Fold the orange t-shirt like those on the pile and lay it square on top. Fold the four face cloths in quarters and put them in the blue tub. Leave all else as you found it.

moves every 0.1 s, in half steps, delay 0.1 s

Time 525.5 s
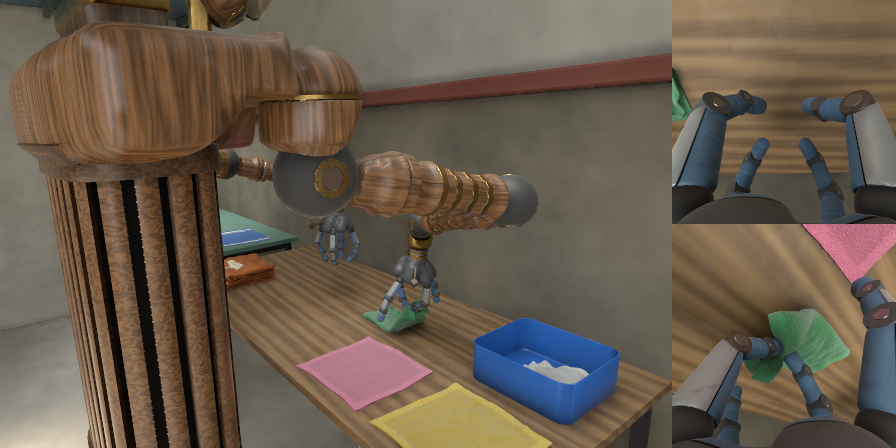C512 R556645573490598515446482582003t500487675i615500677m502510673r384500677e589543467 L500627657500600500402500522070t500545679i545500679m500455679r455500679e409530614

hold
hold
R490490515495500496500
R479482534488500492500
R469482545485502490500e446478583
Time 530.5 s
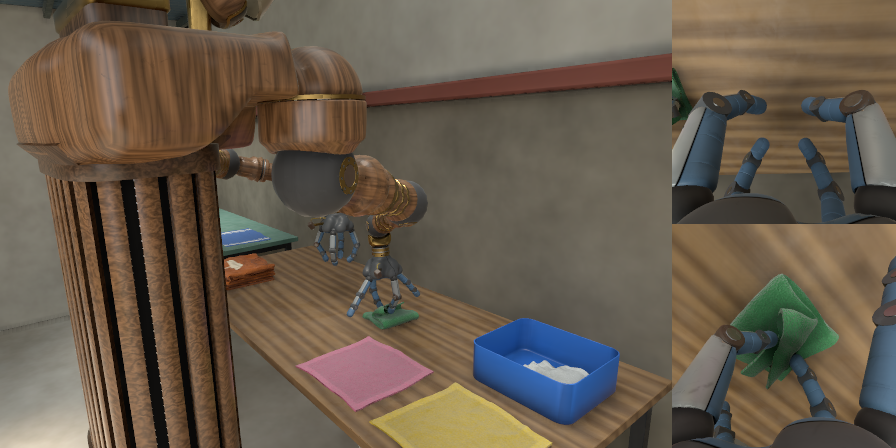C512 R539654599506599491446511584034t500473679i645500659m500527679r357500660e542549507 L500627657500600500402500522070t500545679i545500679m500455679r455500679e409529614

R490498515514500507500e519496494
R483498521514500509500
R482496523514500509500
R481496524514500509500t500499500m500501500
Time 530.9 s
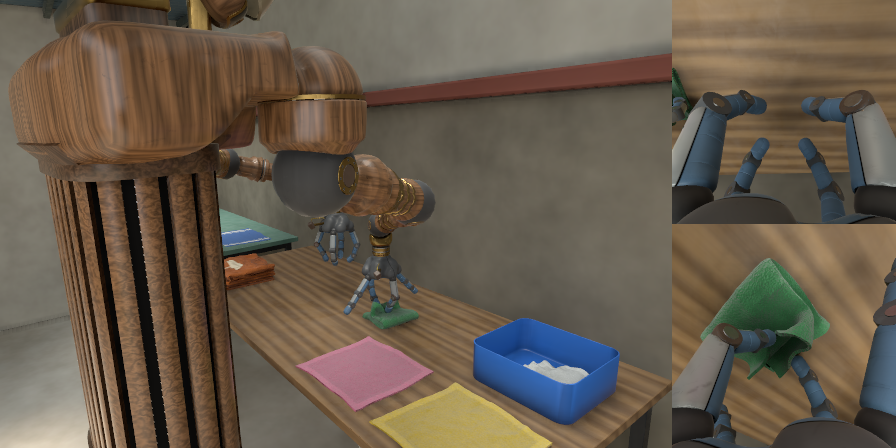C512 R537654604500600500446500584037t500472679i646500658m500528679r354500657e546549506 L500627657500600500402500522070t500545679i545500679m500455679r455500679e409529614

R483496525514500509500
R484498523514500509500
R485498517514500507500
R490496511513500506500
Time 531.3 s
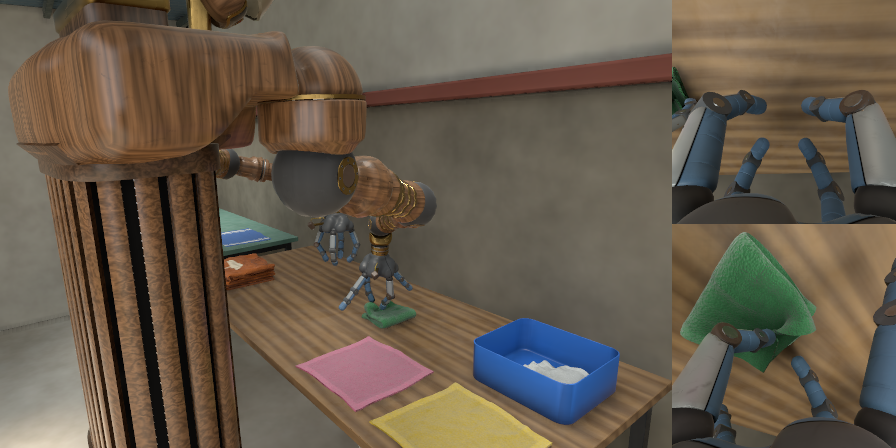C512 R533653610494599509446489584039t500471679i646500658m500529679r354500658e547550505 L500627657500600500402500522070t500545679i545500679m500455679r455500679e409529614

R494486508510500507500
R496474505
R495464502505500503500e519478498
R497460501
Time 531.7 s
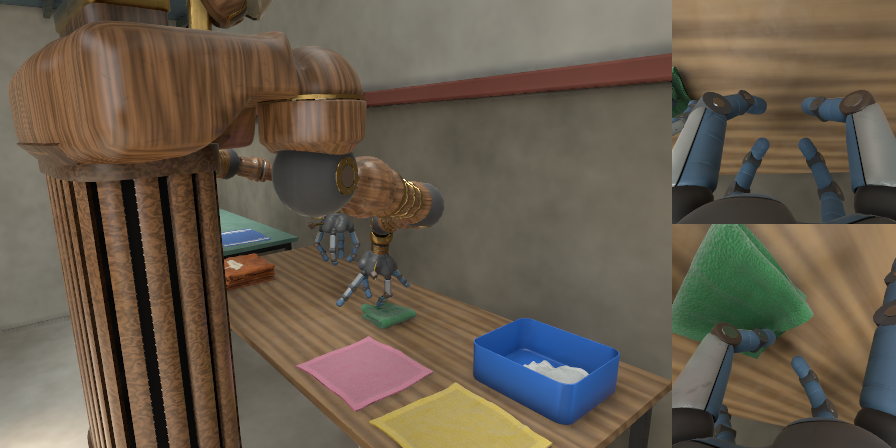C512 R531650613490598515447481583039t500471679i646500658m500529679r354500658e551550503 L500627657500600500402500522070t500545679i545500679m500455679r455500679e409529614

R502462496500500500500
R502470492495500497500
R506474487493500496500
R509474482493500496500
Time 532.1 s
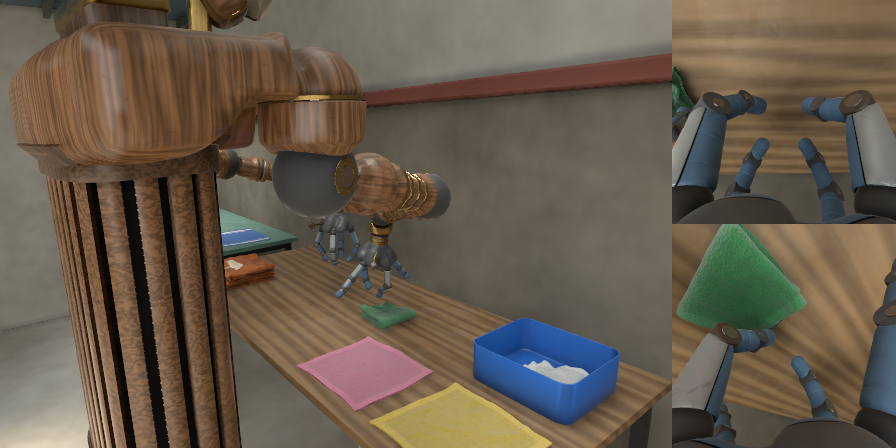C512 R531642612490598516447482583039t500471679i646500658m500529679r354500658e554545502 L500627657500600500402500522070t500545679i545500679m500455679r455500679e409530614

R515474474493500496500
R518476467493500496500
R523476462493500496500
R525480459493500496500e527476486
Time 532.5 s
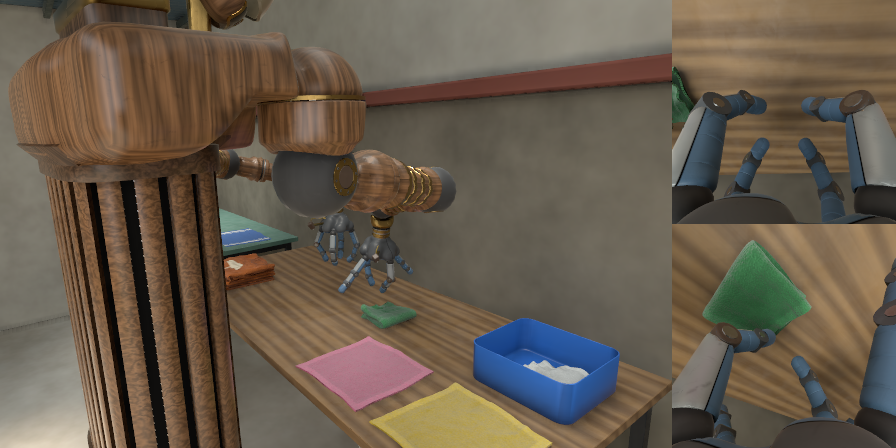C512 R534637608493599511447487584039t500471679i646500658m500529679r354500658e558541501 L500627657500600500402500522070t500545679i545500679m500455679r455500679e409530614

R527482453491500496500
R527482453494500495500
R518490469495500497500
hold
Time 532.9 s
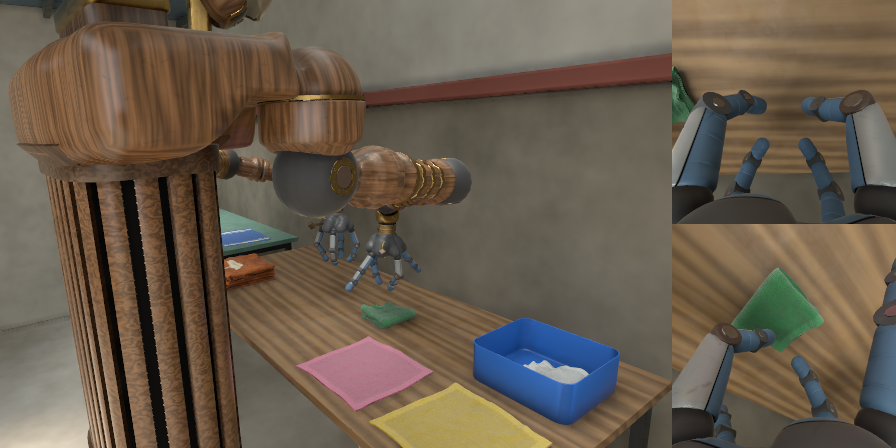C512 R540633598497600506446493584039t500471679i646500658m500529679r354500658e566536496 L500627657500600499402500522070t500545679i545500679m500455679r455500679e409530614

hold
hold
Rt500499500m500501500
Rt500488504i495500504m500512503r505500504
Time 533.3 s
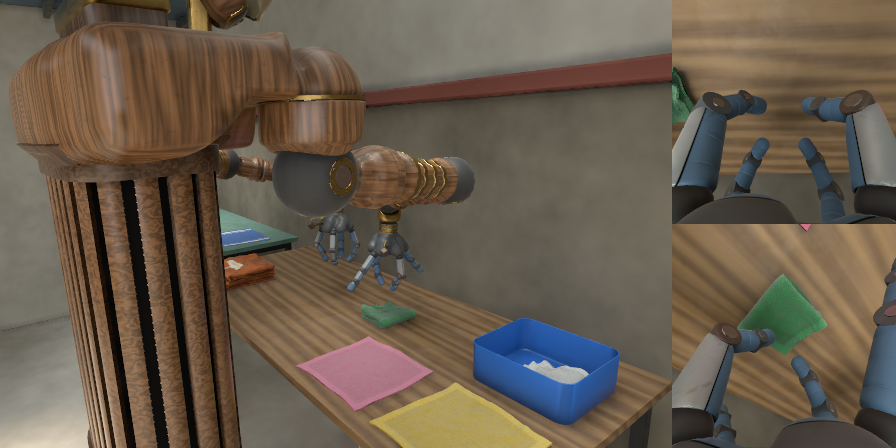C512 R541632597497600504447495584039t500471679i646500658m500529679r354500658e566536496 L500627657500600499402500522070t500545679i545500679m500455679r455500679e409530614

Rt500462508i484500512m500538507r516500512
Rt500441505i472500518m500563504r528500518
Rt500438497i470500516m500568496r530500516
Rt500456493i478500511m500548493r522500511
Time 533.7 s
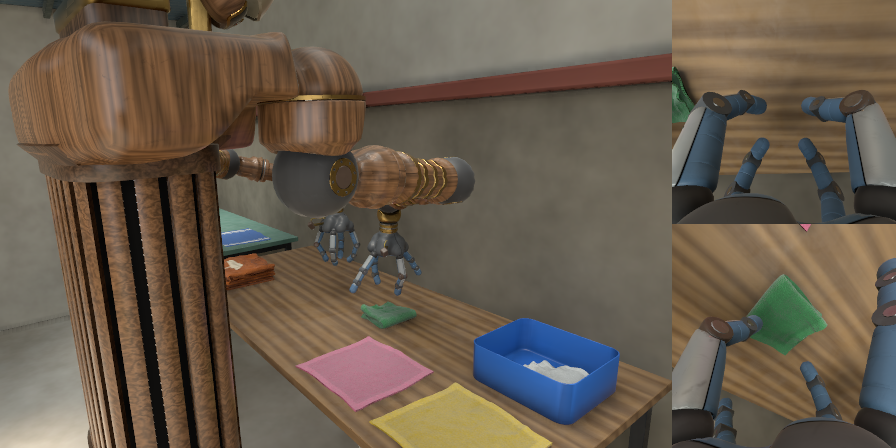C512 R541632597497600504447495584106t500436687i632500668m500562686r368500668e566536496 L500627657500600500402500522070t500545679i545500679m500455679r455500679e409530614

Rt500475494
Rt500489497
hold
Ri499500500r501500500
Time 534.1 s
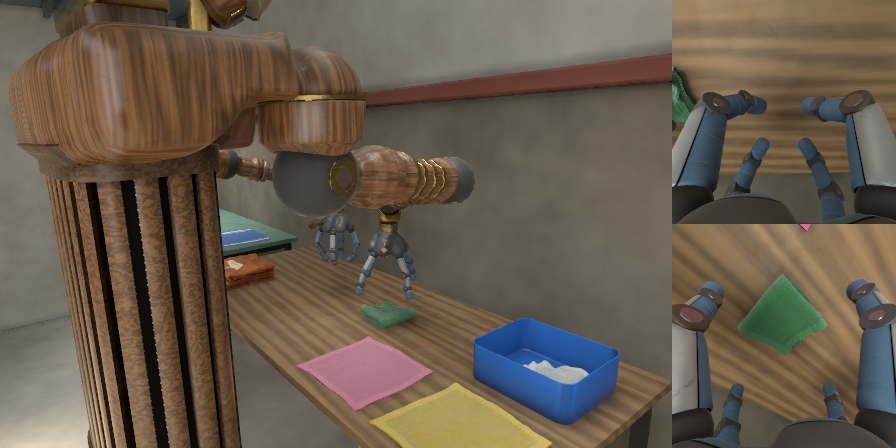C512 R541632597497600504447495584195t500391680i611500679m500609680r389500679e566536496 L500627657500600500402500522070t500545679i545500679m500455679r455500679e409530614

Rt500501500 Li502500500m500499500r499500501
Rt500501500 Lt500511504i518500504m500489503r482500505
Lt500528506i553500503m500467506r446500503
Lt500550503i583500489m500447502r417500488
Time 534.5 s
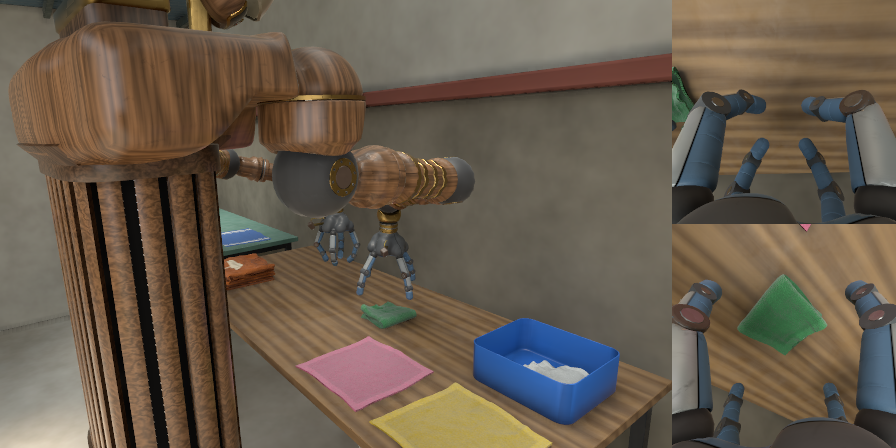C512 R541632597497600504447495584195t500390679i609500679m500609679r390500679e566536496 L500627657500600500402500522074t500547679i548500680m500453679r452500680e409530614

Lt500551497i576500481m500446497r424500480
Lr454500481
Lt500519495i518500489r481500488
Lt500509498i509500493r487500490
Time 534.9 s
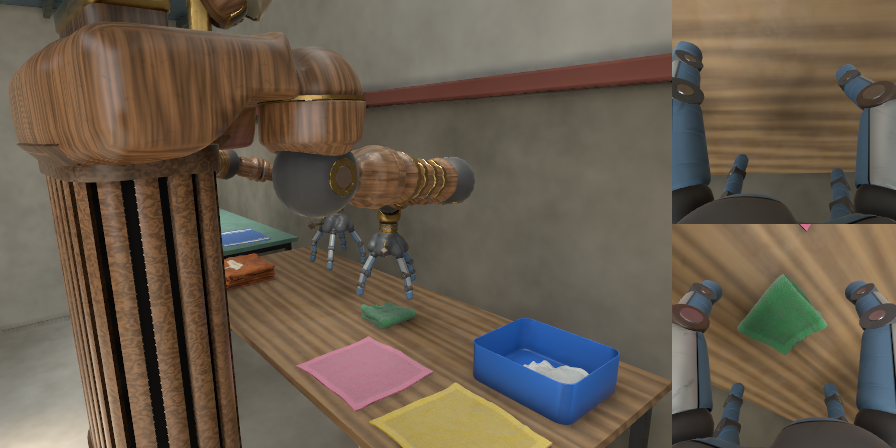C512 R541632597497600504447495584195t500390679i609500679m500609679r390500679e566536496 L500627657500600500402500522187t500603681i634500668m500396681r367500668e409530614

Li507500494m500498499
Lt500501500i508500493
Rt500503500i498500500m500498499r503500500 L500500496t500496500m500502499
Rt500506502i492500503m500492502r509500503 L497500492i504500496
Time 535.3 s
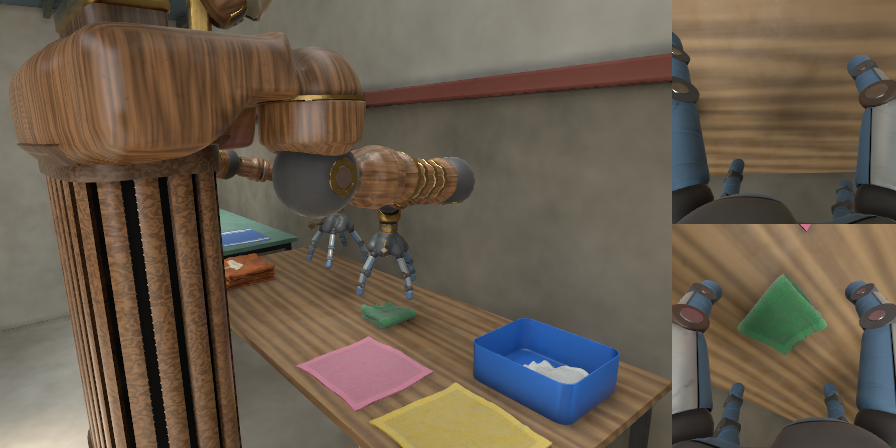C512 R541632597497600504447495584195t500390679i609500679m500609679r390500679e566536496 L500627657500600500402500522195t500612679i642500661m500390679r355500658e409530614

R500500496502504501500t500502500i498500500m500498500r502500500 L495500487500498500500t500496500i503500497m500503500
R500500496502506501500t500501500i499500500m500499500r502500500 L493498483t500497501m500504502
R502500496502506501500t500505501i492500502m500492502r508500502 L493498483500498500500t500491503i500500499m500513504r502500502
R501500498500506500500t500501499i500500499m500500499r500500499 L492500480500496500500t500496500i504500496m500505500r499500499
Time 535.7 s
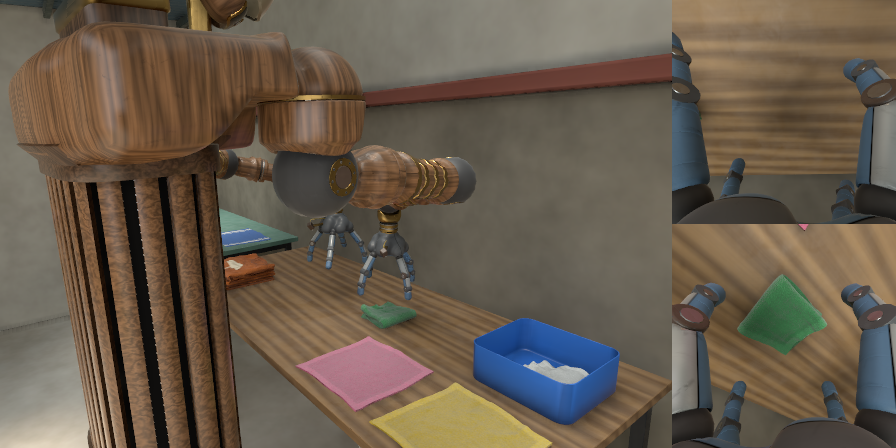C512 R541632597497600505449494586192t500394680i605500680m500605680r395500680e567536495 L499627655500600500402500521193t500606679i642500661m500394679r355500658e407529614

R501500498499506502500t500503499i498500499m500498499r502500499 L490500480m500501499
R499500497501506503500t500502499m500501498 L491500478500498500500t500501498m500498498
R500500496502508501500t500504500i498500499m500498499r502500499 L492498476500496500500t500499499m500501499
R501500494502510501500t500504499i497500499m500497499r503500499 L491498473500496500500t500496499m500503499
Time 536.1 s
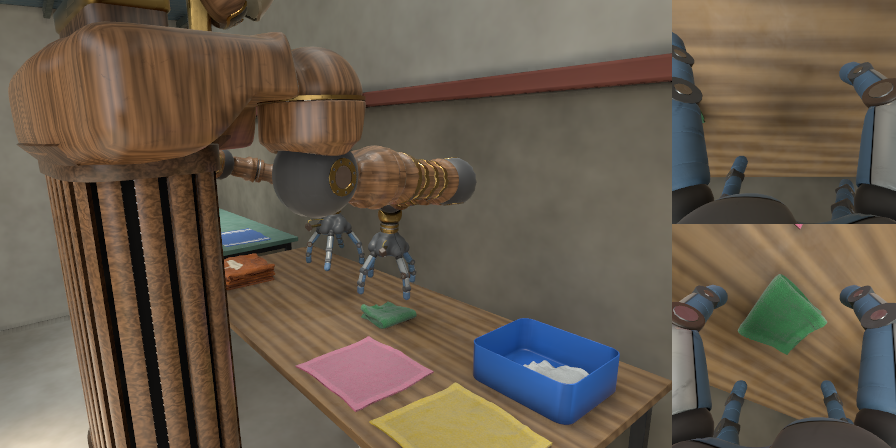C512 R541632597496600505453494588184t500398679i602500680m500602679r399500679e567536495 L497627651500600500402500519183t500602679i641500662m500399680r356500659e404529614

R503500495501510503500t500504500i494500500m500496500r504500500 L488500474500496500500t500495500m500503500
R502502496501508503500i496500500m500496500r504500500 L488500474500496500500t500495500m500504500e489492499
R500502496501508503500t500505500i495500500m500495500r505500500 L487500472500496500500m500504500e489494499
R501502494501510503500t500503500i496500500m500495500r505500500 L487498472500496500500t500498500m500504500e486500497
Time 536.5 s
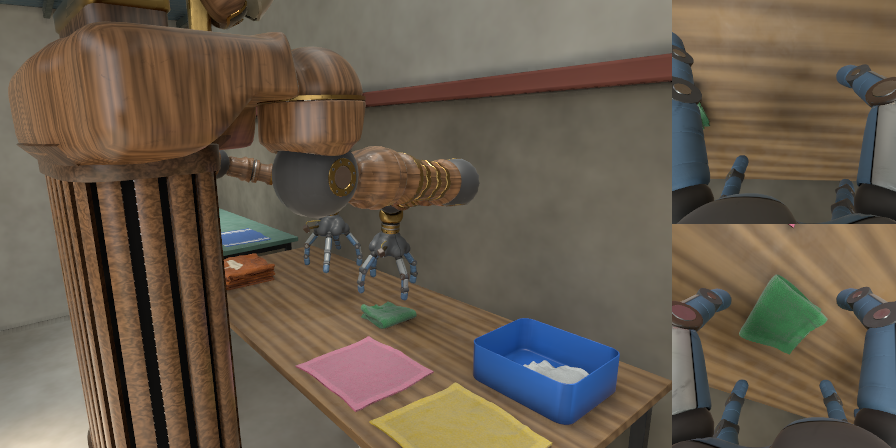C512 R541632597495600506459492591176t500402679i597500679m500598679r402500679e568536494 L495627646500600500401500515175t500597679i641500662m500403679r356500659e400528613

R501502494502510501500t500505500i496500500m500495500r505500500 L488500470500496500500t500495500m500504500e486502497
R500502496502510501500t500504500i496500500m500495500r505500500 L486500469500496500500t500497500m500504500e487498498
R503502495501512503500t500505500i496500500m500495500r505500500 L484500468500494500500t500495500m500504500e486500497
R504500495501512503500t500507500i496500500m500495500r505500500 L486498469500494500500t500493500m500504500e486496497
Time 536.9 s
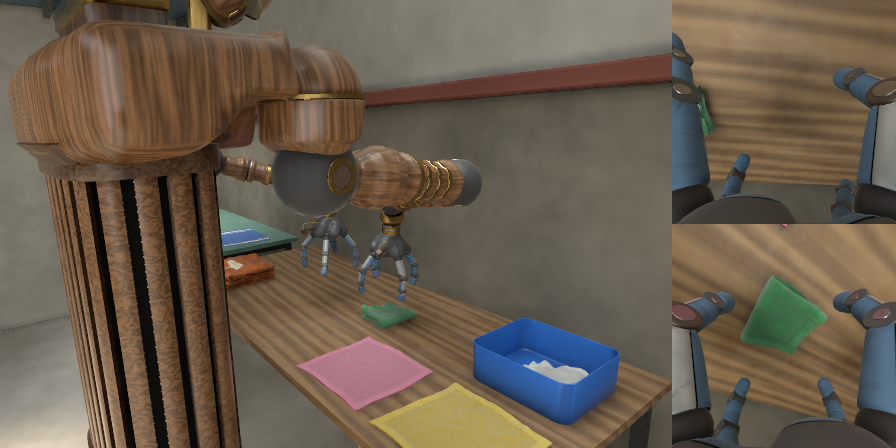C512 R542633596494600507466491594164t500408679i593500679m500592679r408500679e569537493 L492627640500600500401500512165t500592679i641500662m500408679r356500659e396528613

R503502495501510503500t500504500i495500500m500495500r505500500 L487500467500496500500t500495500m500504500
R504504493501510503500t500506500i495500500m500495500r505500500 L486500464498496499500t500493500m500504500
R504502493501512503500t500503500i493500500m500495500r505500500 L485498466498494499500t500497500m500504500
R502504492501512503500t500506500i495500500m500495500r505500500 L485500466500494500500t500494500m500504500
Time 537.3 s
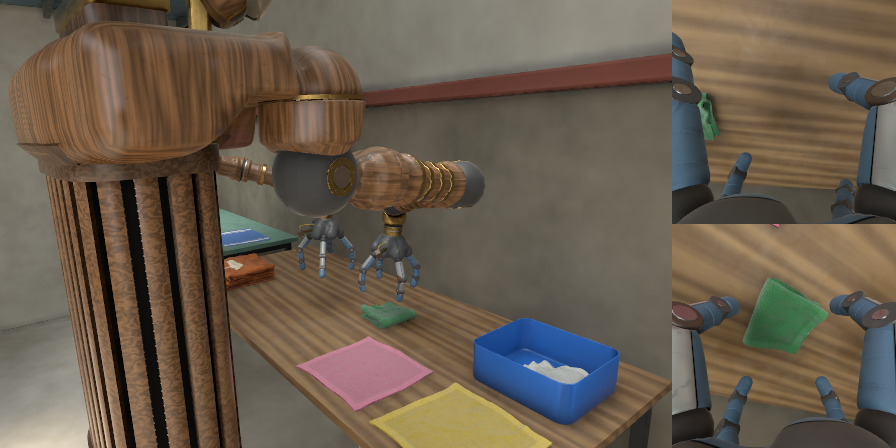C512 R542633596493599508475490596152t500414679i588500679m500586679r414500679e570537491 L489627633500600500400500508154t500586679i641500662m500412679r356500659e391527612

R504504493501512503500t500503500i495500500m500495500r505500500e505500494 L485500466499496502500t500493500m500507500
R504504493502512501500t500506500i495500500m500495500r505500500e505500494 L484500463499496502500m500505500
R504504493502512501500t500503500i495500500m500495500r505500500e506502492 L484500463500494500500t500498500m500507500
R504506491501512503500t500506500i495500500m500495500r505500500e506506492 L486500464500494500500t500496500
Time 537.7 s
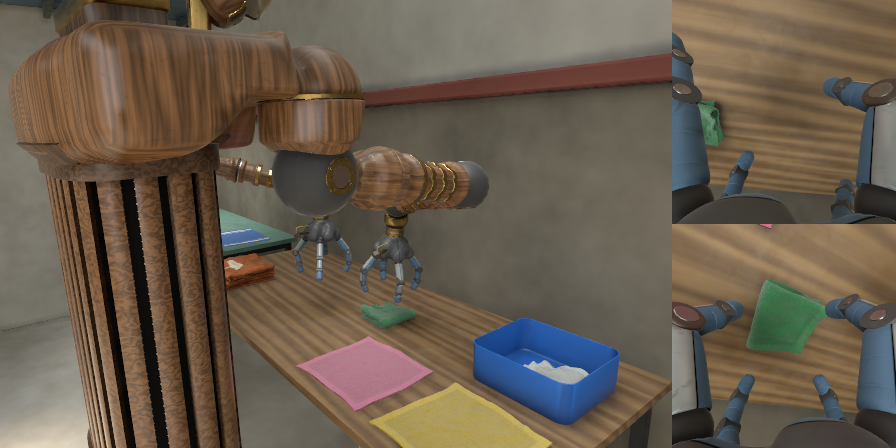C512 R543634595492599510484489598141t500420679i582500679m500581679r420500679e572538490 L486627626500600500400500504140t500578679i641500662m500418679r356500659e388527611

R506506492501512503500t500503500i495500500m500495500r505500500e507504490 L485500466500494500500t500498500m500505500
R504506493501512503500t500506500i495500500m500495500r505500500e505502494 L485500466t500494500m500505500
R504506493501512503500t500503500i495500500m500495500r505500500 L484500463498496499500t500497500m500505500
R504504491501512503500t500504500i495500500m500495500r505500500 L484500463498494499500t500496500m500505500
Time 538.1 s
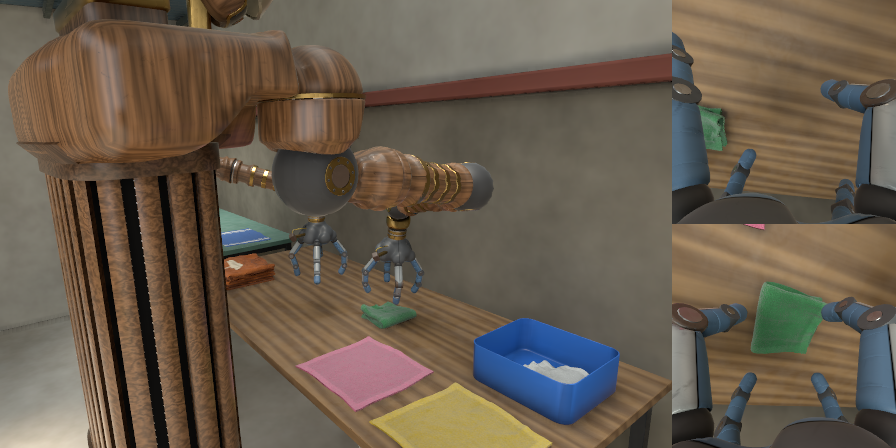C512 R544636593491599511494488599130t500425679i576500679m500575679r425500679e574538488 L483627619500600501400500500131t500575679i641500662m500424679r356500659e384526610

R504506491501510503500t500504500i495500500m500495500r505500500 L485500466499494502500t500496500m500505500
R506506492501510503500t500505500i495500500m500495500r505500500 L487500467499494502500t500496500m500505500e492494498
R506508492501512503500t500505500i495500500m500495500r505500500 L487500467500496500500t500495500m500505500
R504508491502512501500t500505500i495500500m500495500r505500500 L484500468500496500500t500495500m500505500
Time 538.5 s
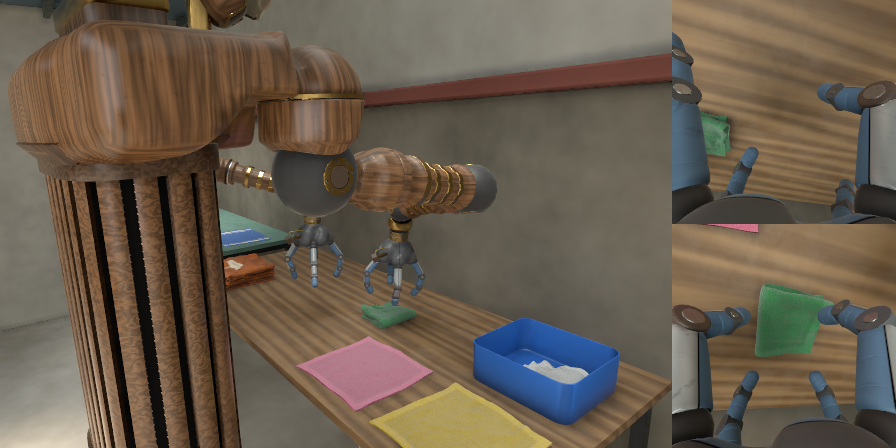C512 R545637592490599512502488599119t500430679i570500679m500569679r431500679e575539486 L480627612500600500400500495120t500570679i641500662m500430679r356500659e381526609

R503508490502510501500t500505500i495500500m500495500r505500500 L484500468500496500500t500495500m500505500
R503506490501510503500t500505500i495500500m500495500r505500500 L486500469500494500500t500495500m500505500
R504508491501510503500t500505500i495500500m500495500r505500500 L488500470t500495500m500505500
R504508493501510503500t500505500i495500500m500495500r505500500 L488500470500496500500t500495500m500505500
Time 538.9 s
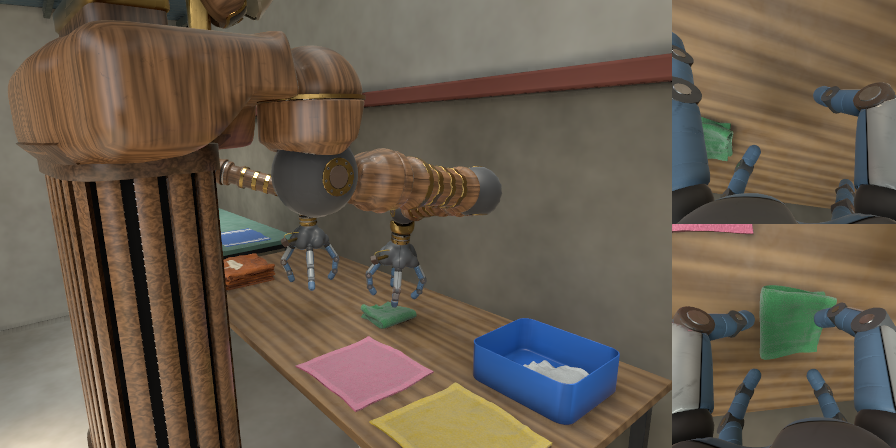C512 R546638591490599514511487599108t500437679i565500679m500564679r436500679e577541484 L477627606500600501400500492109t500564679i641500662m500435679r356500659e377526607

R504508493501510503500t500505500i495500500m500495500r505500500 L488500470500496500500t500495500m500505500
R504506493502510501500t500505500i495500500m500495500r505500500 L489500472499496502500t500495500m500505500
R504508493502508501500t500505500i495500500m500495500r505500500 L488500474499496502500t500495500m500505500e498498499
R504510493t500505500i495500500m500495500r505500500 L490500475500496500500t500495500m500505500e496498498
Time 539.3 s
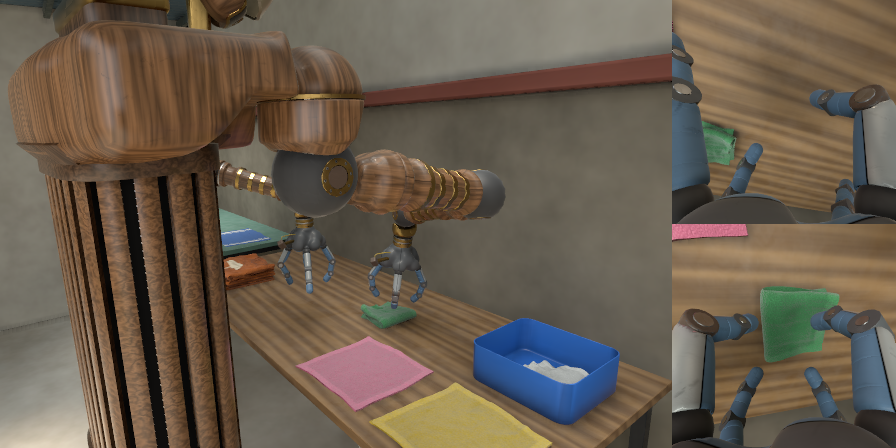C512 R547640590490598515519487597096t500443679i559500679m500558679r442500679e578542482 L475627600500600500401500489097t500558679i641500662m500441679r356500659e375527606

R504514493t500505500i495500500m500495500r505500500 L490500475498496499500t500495500m500505500e493502496
R504516493t500505500i495500500m500495500r505500500 L491500478t500495500m500505500e495500497
R506520492t500505500i495500500m500495500r505500500 L490500480500498500500t500495500m500505500
R504520491t500505500i495500500m500495500r505500500 L492500480500496500500t500495500m500505500
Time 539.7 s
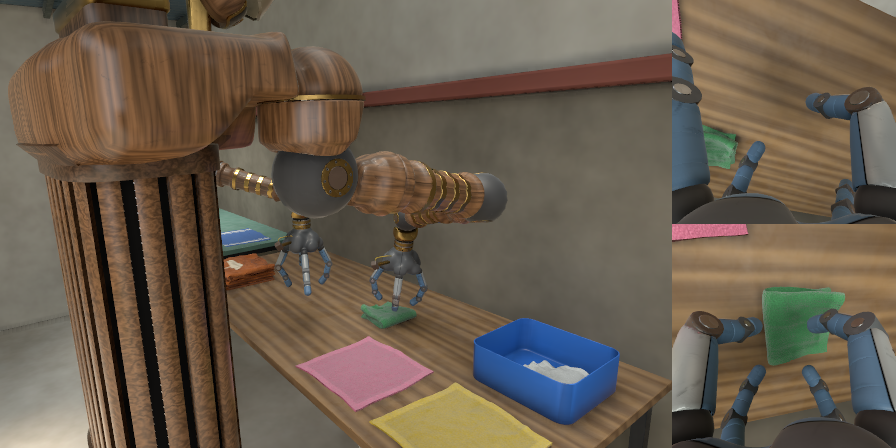C512 R548643589490598516520487597084t500449679i554500679m500553679r448500679e579544481 L472627595500600500401500486086t500551679i641500662m500446679r356500659e373527606

R504520493t500505500i495500500m500495500r505500500e498508499 L494500481t500495500m500505500
R503516495t500503500i495500500m500495500r505500500e497502505 L494500484500498500500t500496500m500505500
R503514495t500504499i494500499m500495499r505500499e498506499 L494502486t500497500m500505500
Rt500509497i486500496m500487496r513500496e499508497 Lt500496499i504500497m500507498r499500499
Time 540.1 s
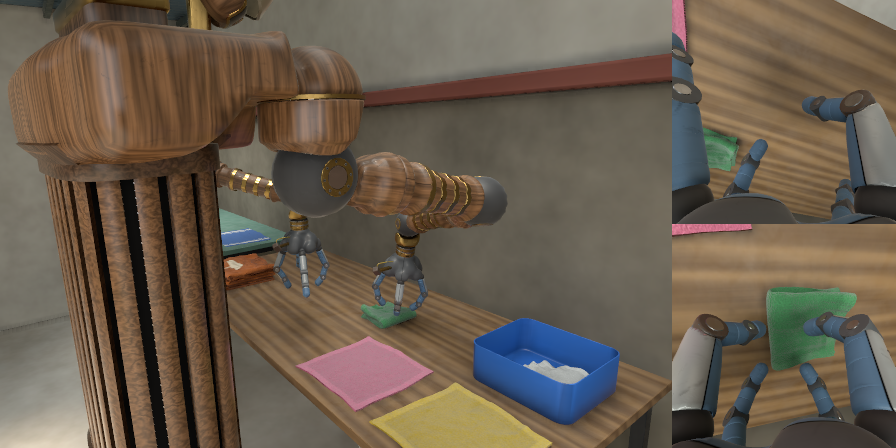C512 R549647588490598516520487597073t500455679i548500679m500547679r453500679e579545481 L471627592500600500401500484074t500545679i641500662m500452679r356500659e372527605

Rt500499500i499500500m500499500r501500500 Lt500490497i501500499m500515495r502500502
R499500497t500497501r498500501 Lt500498499i504500496m500504499r499500498
Rr494500502 Lt500503501m500497502r497500497
R499502497 Lm500493503
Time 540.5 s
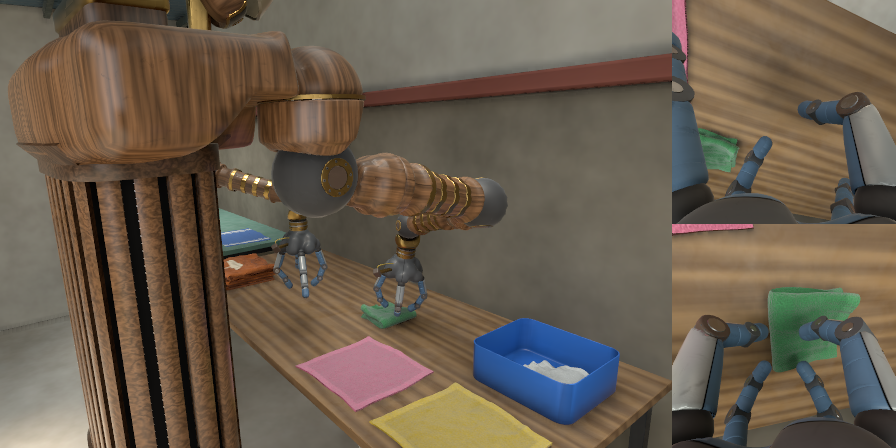C512 R549648588490598516520487597066t500457678i542500678m500542678r458500678e579546480 L471627591500600500401500484055t500538677i643500660m500463676r357500661e372527605

R499510497
R500518496 Lr495500496
R502526496
R502530496 Lr497500497
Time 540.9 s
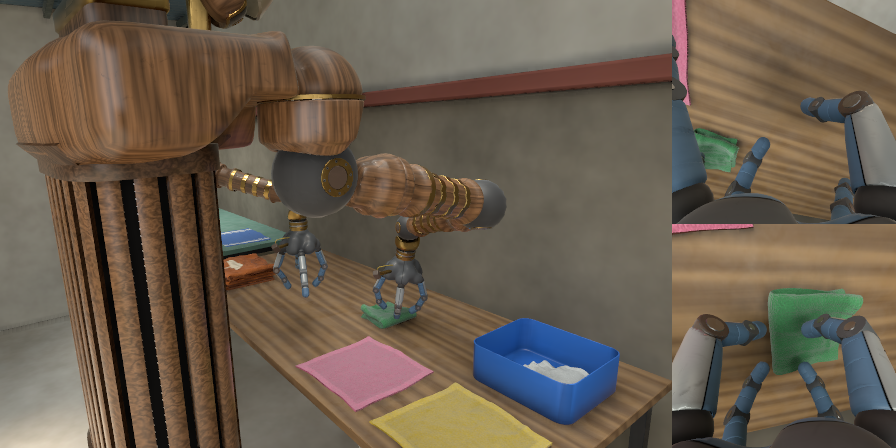C512 R549650588490598516520487597070t500455679i545500679m500544679r455500679e578547480 L470627591500600500401500484067t500544679i646500658m500457679r357500660e372527605

R500532496e491514505
R500530496
R502526496
R502520496t500503500i497500500m500498500r502500500
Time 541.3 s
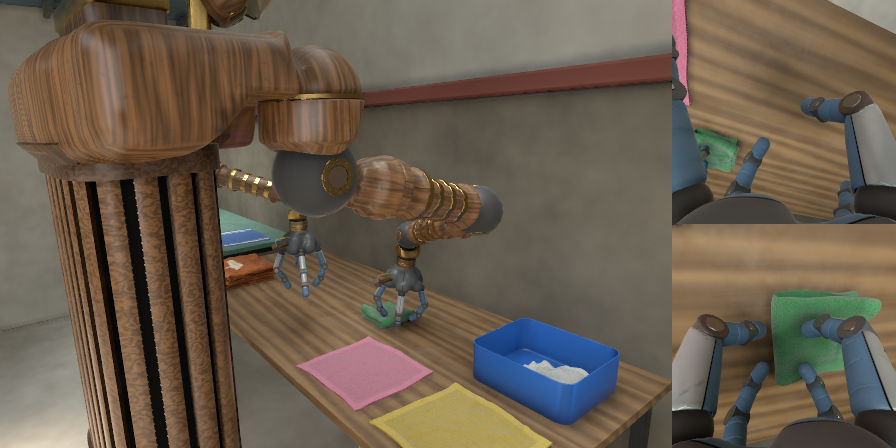C512 R549657587490598516520487597070t500455679i545500679m500544679r455500679e576551481 L470627591500600500401500484067t500544679i646500657m500457679r354500657e372527605

R498510499t500505498i492500498m500493498r507500498
R497508501502500501500t500511497i484500495m500485495r515500495
R497508501504500502500t500516494i476500491m500476491r523500491
R500504500504502502500i480500492
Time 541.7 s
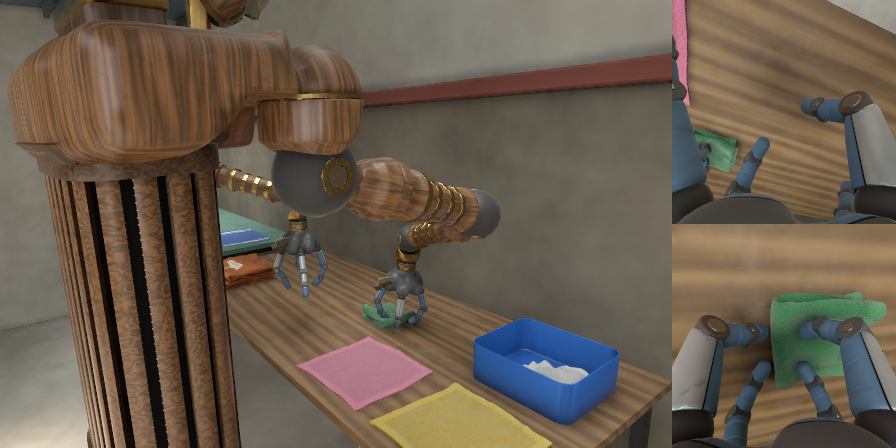C512 R549659588489598516520487597059t500460677i539500677m500539677r462500677e576552481 L470627591500600500401500484067t500544679i646500657m500457679r354500657e372527605

R498502499504502502500t500514494i480500491m500480491r519500492
R497500501504500502500t500510497i485500494m500485494r513500495
R497502501505500503500i487501495
R497502501505500503500t500506499i487501495m501488495r510501497
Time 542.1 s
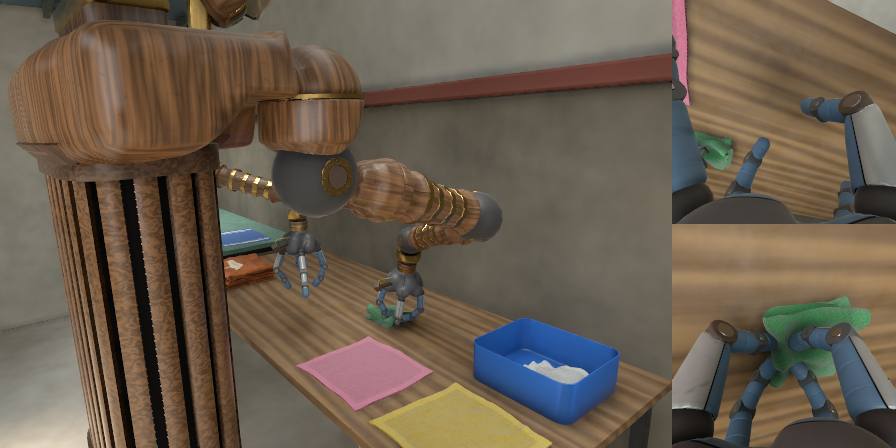C512 R548659588488597518521484596026t500476672i522499671m499522671r480499670e576553480 L470627591500600500401500484067t500544679i646500657m500457679r354500657e372527605

R498502499505500503500t500507498i486501494m501487494r511501496
R497502501505500503500t500508498
R497502501505500503500t500508497i485501493m501486493r512501495
R497502501507500504500t500509496i484501492m500485492
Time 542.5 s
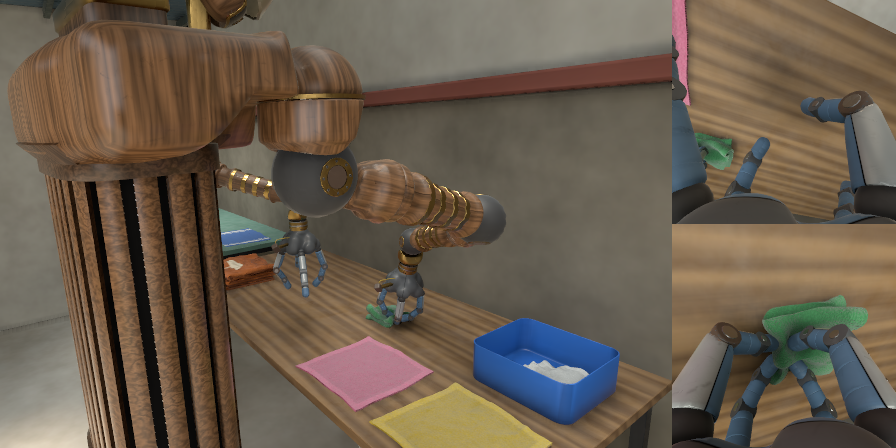C512 R548659589485596522522481596023t500478673i521499673m500521672r482499671e577555478 L471627591500600500401500484067t500544679i646500657m500457679r354500657e372527605

R497504501506500505500t500509496i483501492m500484492r513501494
R497504501506500505500
R497504501507500504500t500509496i483501491m500483491r513501493
R496504500505500503500t500510495i482501490r514502493
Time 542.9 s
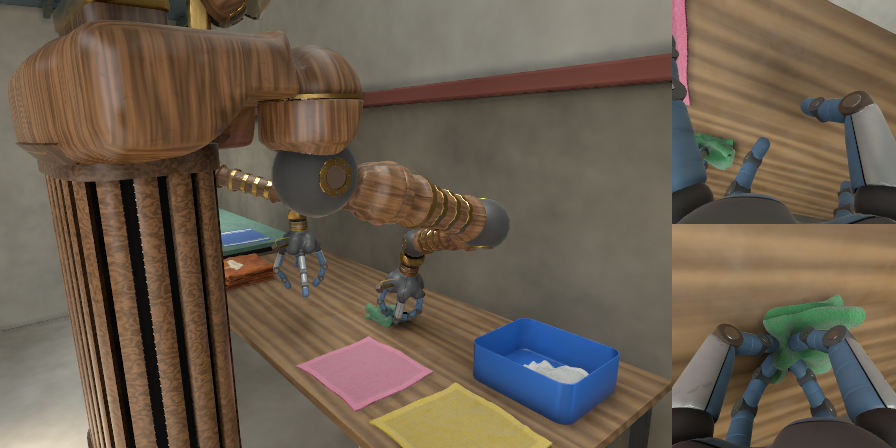C512 R548659590482595526522478595022t500479674i521499674m500520673r483498672e579557475 L471627591500600500401500484067t500544679i646500657m500457679r354500657e372527605

R496504500m500482491
R495504502
R496506503t500510495i481500490m500482490r514501492
R496506503
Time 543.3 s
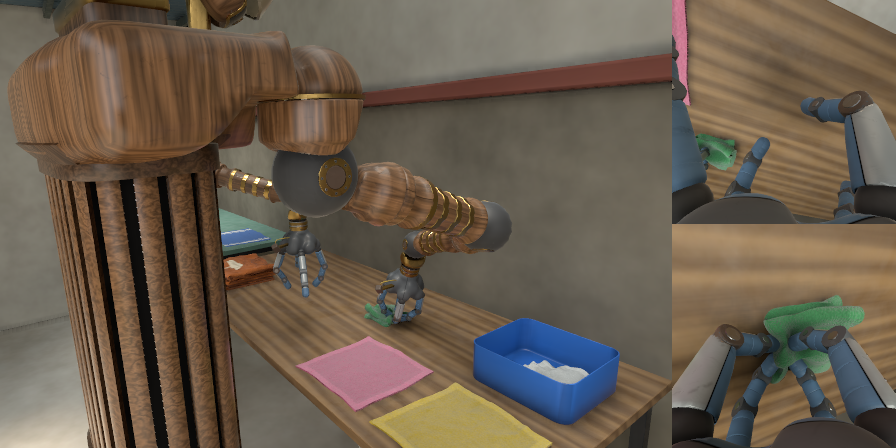C512 R547659590481594528523476594021t500480674i521500674m500520674r483499672e579558474 L471627591500600500401500484067t500544679i646500657m500457679r354500657e372527605

R495506502m500482490r515502492e496498507
Rt500511495
R496506500
Ri480501489m500481489
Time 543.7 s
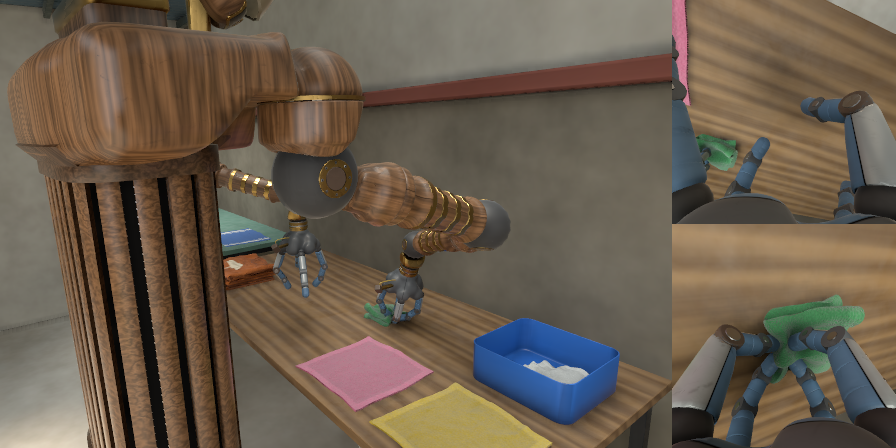C512 R547659591481594529523476594021t500480674i521499675m500520674r483498673e579557475 L470627591500600500401500484067t500544679i646500657m500457679r354500657e372527605

Rt500511494r516501491
Rm500480489
hold
hold
Rt500512494
Ri479500488
hold
Rm500480488
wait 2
R496494500
R495478502
R495464502m500479488r517502491
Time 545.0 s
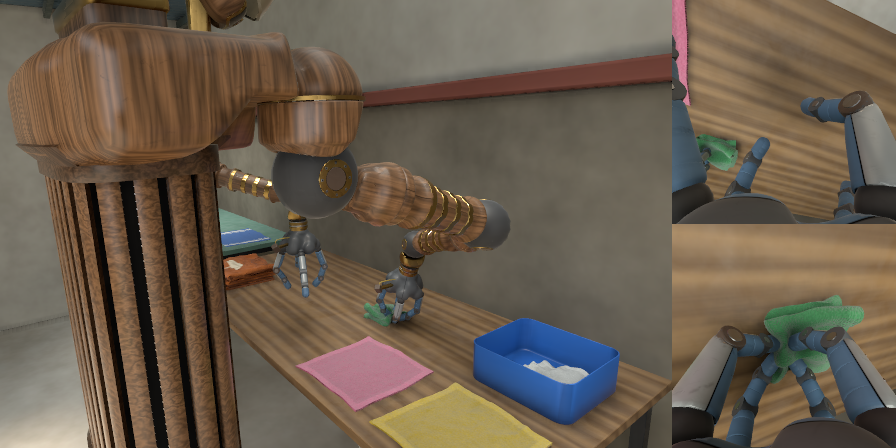C512 R547658591481594528523476594020t500480675i521500675m500520675r483498673e579557475 L471627591500600500401500484067t500544679i646500657m500457679r354500657e372527605

R497452501t500512493
R498446499e512466499
R501444498i478501488r517502490e512466497
R505438494e518464491
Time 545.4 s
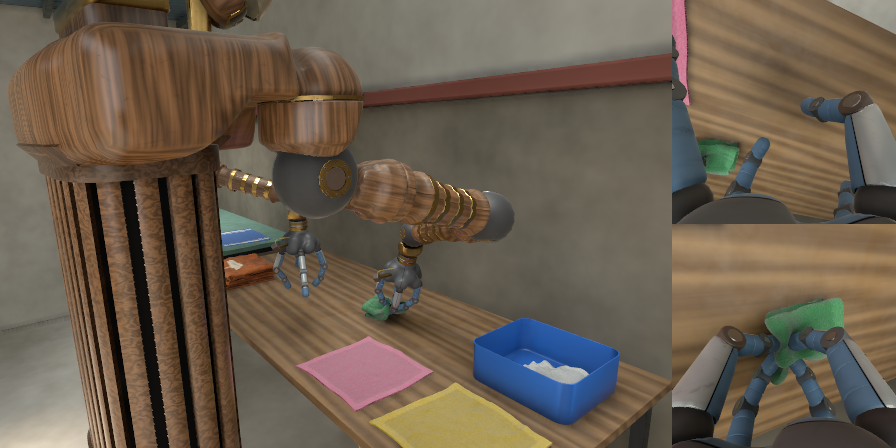C512 R546649592481594528523476594019t500480675i521499675m500519675r484498673e581551475 L470627591500600500401500484067t500544679i646500657m500457679r354500657e372527605

R507434486t500513493e521466484
R516430477i478501487e527460476
R522432468e530458470
R526438464m500478488r518502490
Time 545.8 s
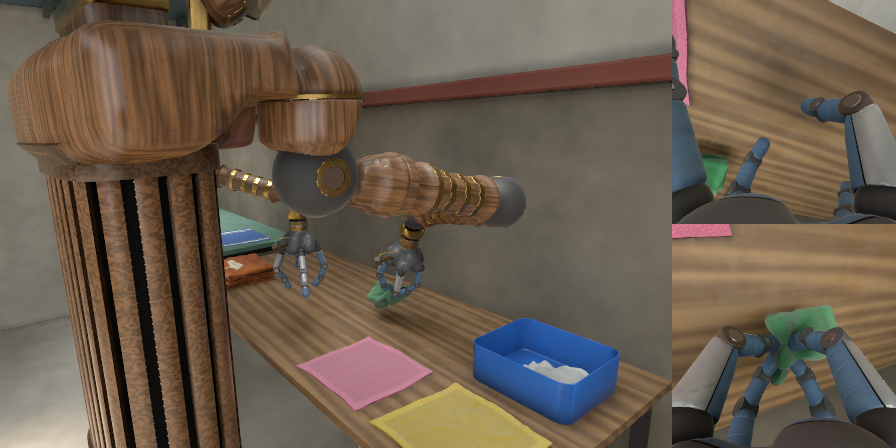C512 R548635590482594529523476594019t500481675i520500676m500520675r484498674e586543471 L471627591500600500401500484067t500544679i646500657m500457679r354500657e372527605

R527446462
R529458459m500478487
R533462456t500514492i477500486r518502489
R534466452e526480451
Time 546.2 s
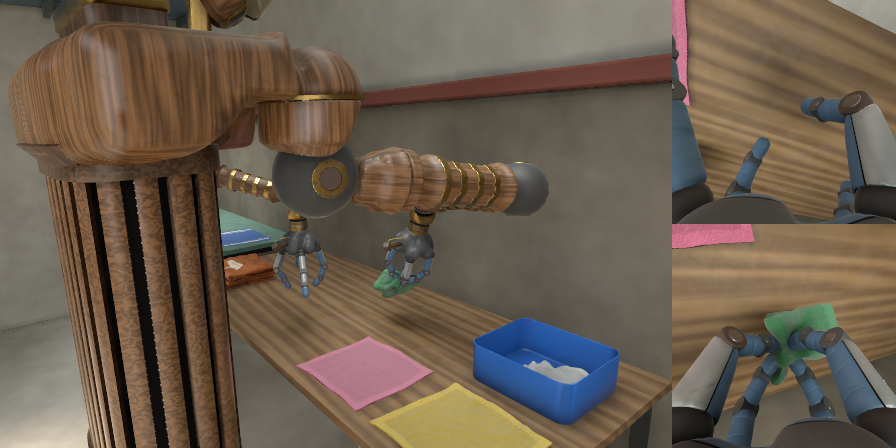C512 R554623582482594529523476594019t500480676i520499676m500519676r484498674e593536462 L470627591500600500401500484067t500544679i646500657m500457679r354500657e372527605

R537472451e525480450
R538476450e523486449
R538480450e521490448
R536486453e517490455
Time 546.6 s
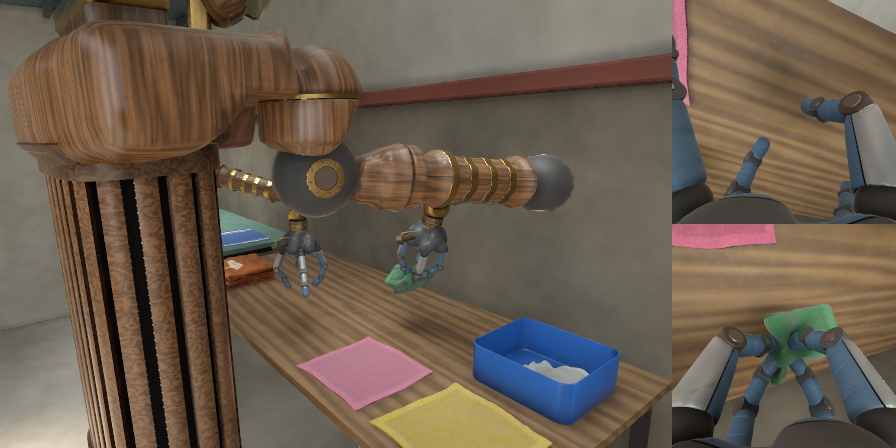C512 R562616572481594529523476594019t500481676i520499676m500519676r484498674e598532451 L471627591500600500401500484067t500544679i646500657m500457679r354500657e372527605

R533490456e515494456
R527494462e511498463 L499500497
R524498469e509498469
R514500480e504496487
